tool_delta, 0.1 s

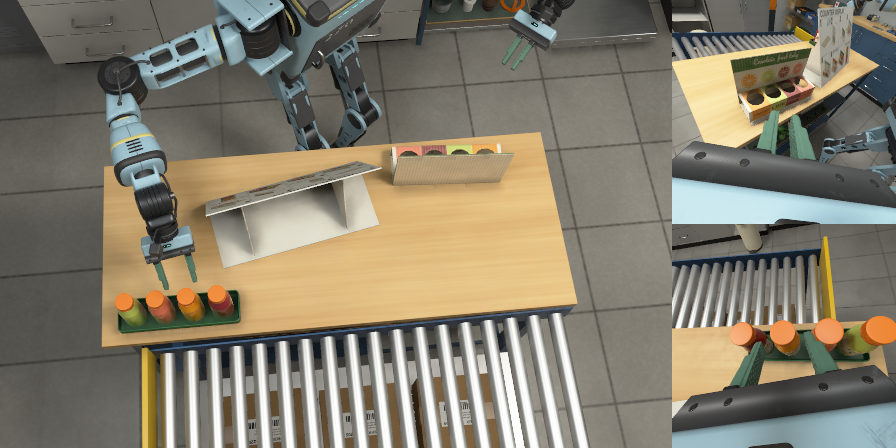R -333 1723 534, 19 76 -63, -96 0 -28, 55. L 473 1678 1102, -55 46 -70, -78 2 62, 16. Base. Camera 1897, 2 93 37, 100 -2 0

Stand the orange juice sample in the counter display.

R500500507500500500500 L500500500
